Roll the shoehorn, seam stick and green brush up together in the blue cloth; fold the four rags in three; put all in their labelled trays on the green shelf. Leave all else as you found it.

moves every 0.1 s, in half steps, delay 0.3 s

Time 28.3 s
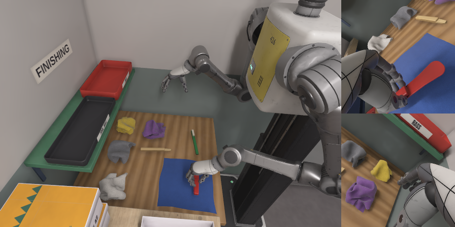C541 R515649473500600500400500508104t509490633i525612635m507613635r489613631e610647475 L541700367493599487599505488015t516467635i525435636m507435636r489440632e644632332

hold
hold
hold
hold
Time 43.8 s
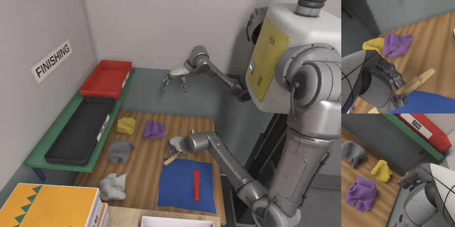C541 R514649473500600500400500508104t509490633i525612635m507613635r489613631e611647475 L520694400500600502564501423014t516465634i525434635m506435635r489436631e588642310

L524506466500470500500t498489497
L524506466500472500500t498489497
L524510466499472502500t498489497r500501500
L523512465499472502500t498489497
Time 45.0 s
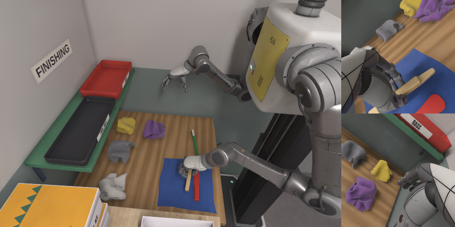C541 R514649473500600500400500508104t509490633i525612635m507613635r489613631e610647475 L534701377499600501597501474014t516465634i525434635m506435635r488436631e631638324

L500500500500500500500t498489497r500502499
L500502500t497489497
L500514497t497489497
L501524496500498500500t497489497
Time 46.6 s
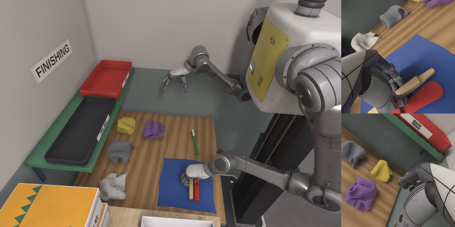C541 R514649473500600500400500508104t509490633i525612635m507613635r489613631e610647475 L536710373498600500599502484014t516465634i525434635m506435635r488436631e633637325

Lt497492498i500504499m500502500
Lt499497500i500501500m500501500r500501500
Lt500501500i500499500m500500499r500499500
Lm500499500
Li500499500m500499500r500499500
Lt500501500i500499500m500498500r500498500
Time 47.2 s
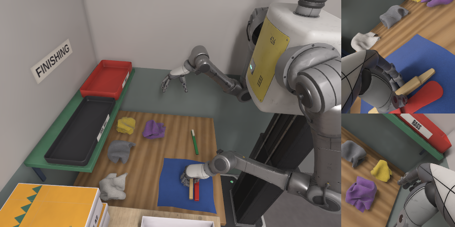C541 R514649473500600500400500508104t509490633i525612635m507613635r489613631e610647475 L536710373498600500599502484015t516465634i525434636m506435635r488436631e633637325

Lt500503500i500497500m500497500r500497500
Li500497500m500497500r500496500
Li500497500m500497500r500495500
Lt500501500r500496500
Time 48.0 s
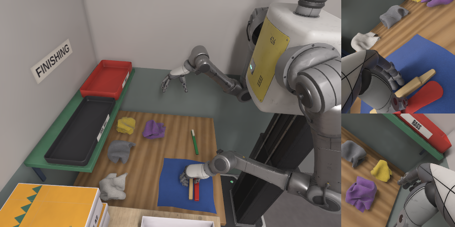C541 R514649473500600500400500508104t509490633i525612635m507613635r489613631e610647475 L536710373498600500599502484024t515469634i525429636m506429635r488429631e633637325

L501482498
L503470500
L501464498t500502500i500499500m500499500r500499500
L499462489500496500500t499505500i500495500m500495500r500495500
L495462478501494498500t499507500i500493500m500493500r500493500
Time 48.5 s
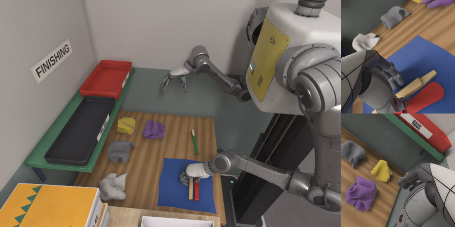C541 R514649473500600500400500508104t509490633i525612635m507613635r489613631e610647475 L536708373498600500599501484025t515470634i525429636m506428636r488428631e633637325

L491458460501492498500
L487456442498492499500e495490455
L484452424498492499500e490486441
L481454421500494497500
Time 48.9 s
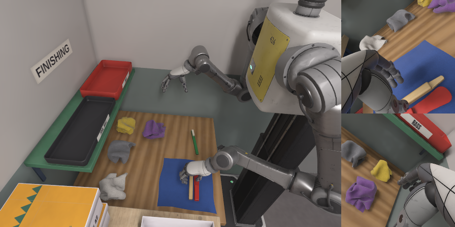C541 R515649473500600500400500508104t509490633i525612635m507613635r489613631e610647475 L535700370499600501599501487037t514476634i525423636m506423636r488422631e634636323

L487470446
L496488479
hold
hold
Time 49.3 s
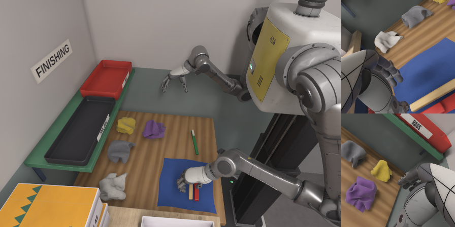C541 R514649473500600500400500508104t509490633i525612635m507613635r489613631e611647475 L531691355500600500600500492039t514477634i525422636m506421636r488421631e633633312

hold
hold
hold
hold
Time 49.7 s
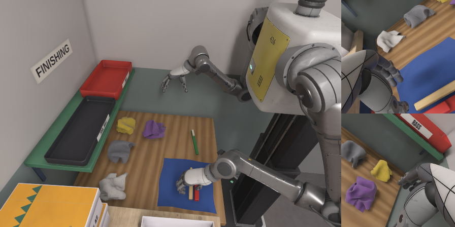C541 R514649473500600500400500508104t509490633i525612635m507613635r489613631e611647475 L531690354500600500600500492039t514477634i525422636m506421636r488421631e632633310

L502500501
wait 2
B499501500
B492505500
B479512500
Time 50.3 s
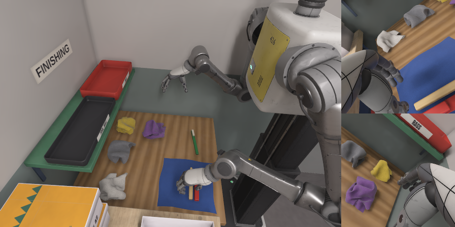C541 R514649473500600500400500508104t509490633i525612635m507613635r489613631e611647475 L531690355500600500600500492039t514477634i525422636m506421636r488421631e632633310

B466520500
B457525500
B455527500
B460524500
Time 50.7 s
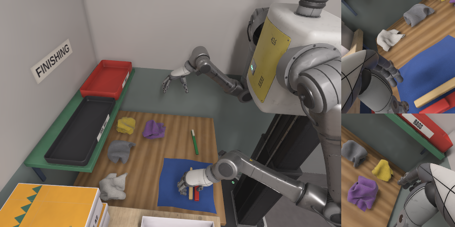C541 R517649471501600500400501508104t509490633i525612635m507613635r489613631e614647472 L534691353501600500600499492040t514477634i525421636m506421636r488421631e636633307

B471518500
B485509500
hold
hold
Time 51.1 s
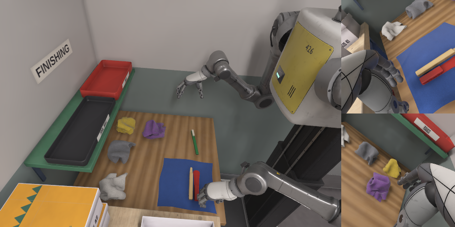C541 R534648459500600500400500508104t509490633i525612635m507613635r489613631e631647460 L551690341500600500600500492040t514477634i525421636m506421636r488421631e653633296

hold
hold
hold
R507516491500498500500t500502501i500498501m500497500r500497500e519496518
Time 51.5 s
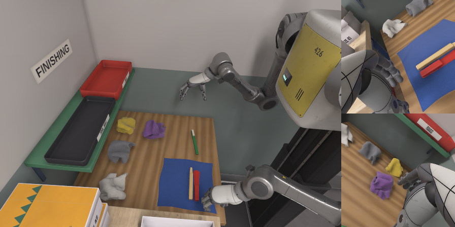C541 R538649456500600500400500508104t509490633i525612635m507613635r489613631e634647458 L555690338500600500600500492040t514477634i525421636m506421636r488421631e656633293

R506538489500496500500t501506501i500494501m500494500r500494500e535490530
R507548488t501509500i500491500m500491500r500491500e542490521
R508548486499496502500t502510500i500493499m500490500r500490500e540494501
R510548485499496502500t502510500i500495498m500489500r500490500
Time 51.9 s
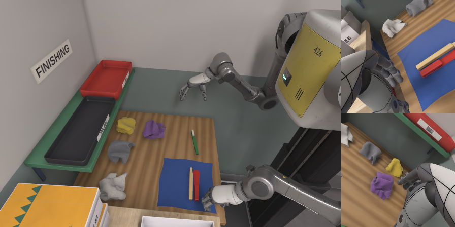C541 R539649456500600500400500508104t509490633i525612635m507613635r489613631e636646459 L555690337500600500600500492040t514477634i525421636m506421636r488421631e656633293

R510546485t502510500i500495499m500489500r500490500
R510544485500496500500t502510500i500493500m500489500r500490500
R510546485t502510500i500491500m500490500r500489500
R508548486502496501500t502510500i500490500m500490500r500489500
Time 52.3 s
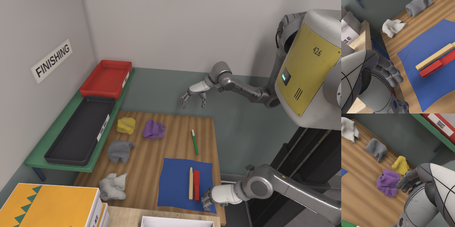C541 R540659453500600500400500505084t511501634i525601636m506601635r489602631e643645461 L555690338500600500600500492040t514477634i525421636m506421636r488421631e656633293

R508546486500496503500t502510500i500489500m500489500r500489500e524492509
R510546485499496502500t501509500i500489500m500489500r500489500e523492513
R508546486499496502500t501508500i500489500m500495500r500495500
R507546485500496500500t500502500i500495500m500496500r500496500
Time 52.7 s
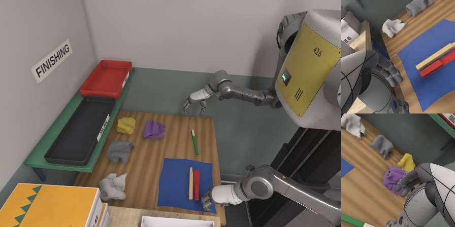C541 R541670449500600500400500502056t513516634i525590635m506586635r489586631e649644458 L555690338500600500600500492040t514477634i525421636m506421636r488421631e656633293

R508546483500496500500t500502500i500495500e514494508
R508546483499496502500t500501500i500498500m500499500
R508546486499496502500t501515497i499492499m500496499
R508548486500496500500t500501500i500499500m500499500
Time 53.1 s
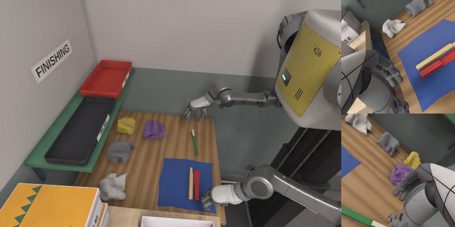C541 R543680446500600500400500499036t514525634i525577635m506576635r489577631e653643459 L555690338500600500600500492040t514477634i525421636m506421636r488421631e656633293

R508546486500496500500t500505499i500496499m500498499
R508546486499496502500t499494501i501503500m500502500
R508546486499496502500
R508546486502496501500t499496501i500503501
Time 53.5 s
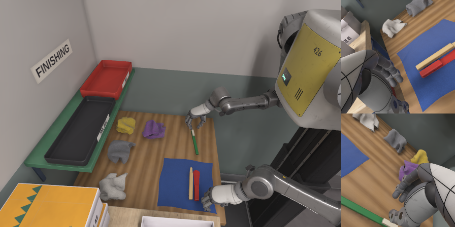C541 R544690443500600500400500496023t516533633i524571635m506573635r489575631e655642460 L555690338500600500600500492040t514477634i525421636m506421636r488421631e656633293

R507542485502496501500
R505526491
R502510497
hold
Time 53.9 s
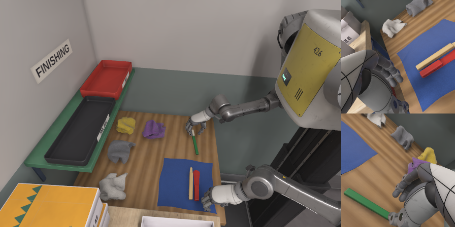C541 R546700440499600500400499493031t515527634i525574635m506574635r489575631e656642457 L555690338500600500600500492040t514477634i525421636m506421636r488421631e656633293

hold
hold
hold
R500512500e495500516
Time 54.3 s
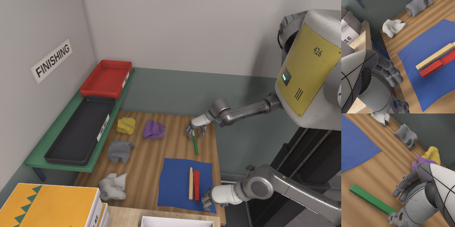C541 R546704439499600501400499492032t515527634i525575636m506574635r489575631e656642456 L555690338500600500600500492040t514477634i525421636m506421636r488421631e656633293

R500524500e492500519
R500528503e493500515
R502524501e494500511
R501518498
R501512498
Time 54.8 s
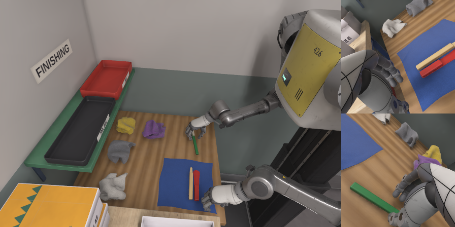C541 R546707439499600501400499492032t515527634i525575636m506575635r489575631e655642458 L555690338500600500600500492040t514477634i525421636m506421636r488421631e656633293

R502508501
R502504501
hold
R500500500
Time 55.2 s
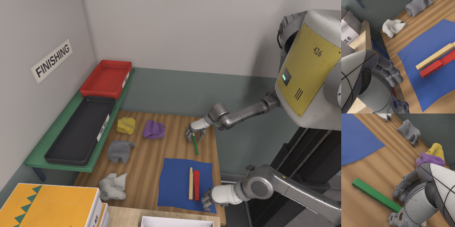C541 R546711439499600501400499492032t515527634i525575636m506575635r489575631e655642459 L555690338500600500600500492040t514477634i525421636m506421636r488421631e656633293

Rt500502500i500498500m500499500r500498500
Rt501505500i500495500m500496500r500495500
Rt501505500i500495500r500495500
Rt501504500i500494500m500496500r500495500
Rt501504500i500494500m500496500r500495500
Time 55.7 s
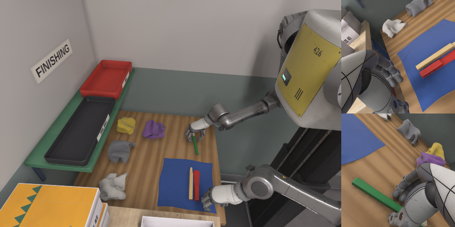C541 R546711439499600501400499492031t515527634i525574636m506574635r489574631e654642459 L555690338500600500600500492040t514477634i525421636m506421636r488421631e656633293

Ri500494500m500496500r500495500
Rt501504500i500494499m500496500r500495500
Rt501504500i500494499m500496500r500495500
Rt500499500i500499500m500496501r500495500
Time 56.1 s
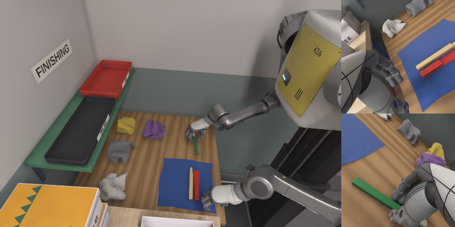C541 R546711439499600501400499492017t516534634i525566636m506568635r489567631e654642459 L555690338500600500600500492040t514477634i525421636m506421636r488421631e656633293

Rm500496501r500495500
Rm500495500r500499500
Rt501505499i500497499m500499499r500499500
Rt501511498i499495499r500499499
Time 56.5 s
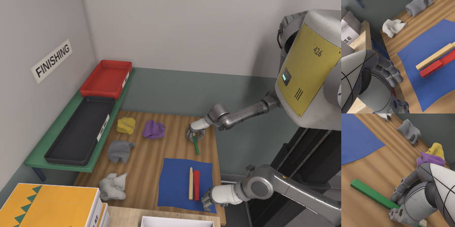C541 R546711439499600501400499492013t516534635i525563636m506564635r489562632e654642459 L555690338500600500600500492040t514477634i525421636m506421636r488421631e656633293

Rt501513497i499494498m500499498r500498499
Rt501512497m500497499
Rt501511497i499493498
Rt501511497
Rt501511497
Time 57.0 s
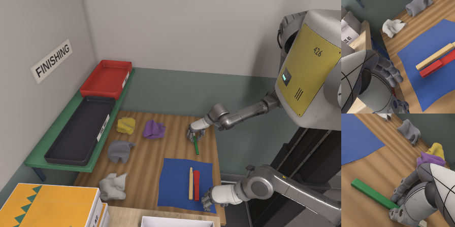C541 R546711439499600501400499492011t516535634i525562636m507563635r489559631e654642459 L555690338500600500600500492040t514477634i525421636m506421636r488421631e656633293

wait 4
Rt501511497
Rt501511497
Rt501511497
Rt501511497
Rt501511497
Rt501511497r499500500
Rt501511497
R502504501t501511497
Rt500511497r501500500
R502506501t500511497
Rt500511497
Rt500512496i499493497r500501501
Rt501513496
Rt500513496m500497498
R500504500t500513496
R500496500t500513497
R502488501t500513497
R502482501t500510497m500498499r500499500
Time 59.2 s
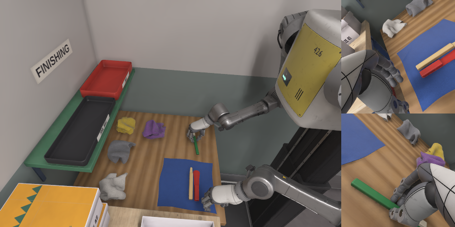C541 R546711439499600501400499492011t516535634i525562635m507562635r489559631e654642459 L555690338500600500600500492040t514477634i525421636m506421636r488421631e656633293

R501478498t500507498i499494499
R499476489t500507498
R497472475t500508498i499494498
R493470454t500508498e491504483
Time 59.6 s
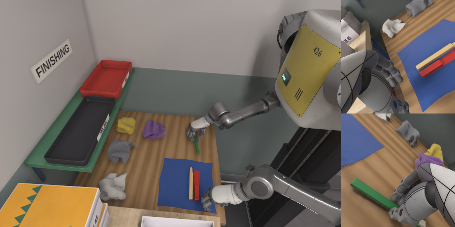C541 R546708439499600501400499492011t516535634i525562635m507563635r489559631e655642460 L555690338500600500600500492040t514477634i525421636m506421636r488421631e656633293

R491470437t500507498m500498500r500499500e482506491
R491472424t500504499e472510496
R490476419t499496501i501503501m500501501r500499500e462512506
R490480419t500498502i501499502m500498501r500497500e454510510
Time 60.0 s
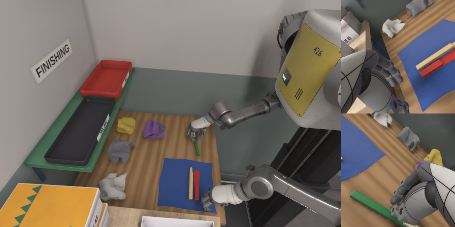C541 R545703432499600501400499492000t517542633i524556634m507561634r489558631e654642458 L555690338500600500600500492040t514477634i525421636m506421636r488421631e656633293

R491486421t500500502m500496501e450510509
R493494425498504499500i500496500m500495500e449510503
R495498429498506499500t501505500e450510499
R496498441498506499500t500504499i500497499e455508495
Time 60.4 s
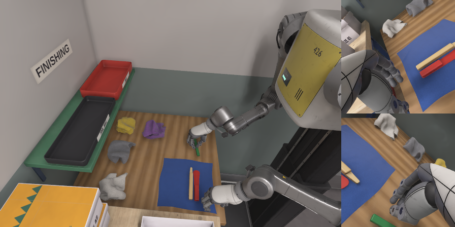C541 R543698415499600501400499492002t517540634i525558636m507559635r489556631e647644458 L555690338500600500600500492040t514477634i525421636m506421636r488421631e656633293

R498498468499504502500t501508497i499495498m500498499e474504497
R500500490t501506497i499496498
Rt500504499i499497499m500499500
Rt500503499
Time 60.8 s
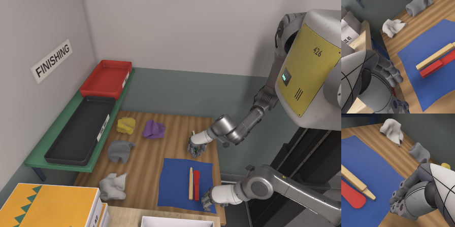C541 R542698402499600501400499496000t517544635i525555636m507555635r489555631e637646457 L555690338500600500600500492040t514477634i525421636m506421636r488421631e656633293

Rt500502500i500501500m499499499
Rt498490502i501514503m499494494r500496497
Rt495473503i499533504m499486474r500485481
Rt493460502i496546501m500490456r501482459
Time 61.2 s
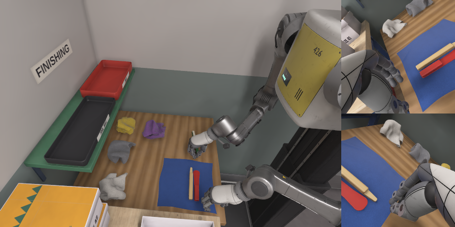C541 R542698401498600500400498497000t517544634i525555636m507555635r489555631e636647457 L555690338500600500600500492040t514477634i525421636m506421636r488421631e656633293

Rt494462499i493537497m501499459r501493450
Rt496473496i495523495r500504464
Rt498484496i495511496
Rm500502496r500503495
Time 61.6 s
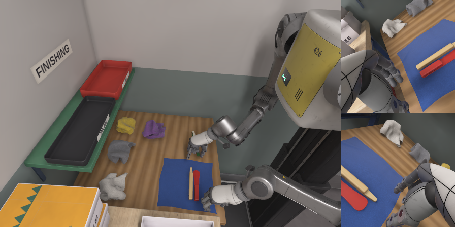C541 R542698401498600500400498497041t512512637i523596639m506541597r489536598e636647457 L555690338500600500600500492040t514477634i525421636m506421636r488421631e656633293

hold
R502498504t501505501i499500500
R503498510t501509501i499496500
R503500515t502511501i500493500
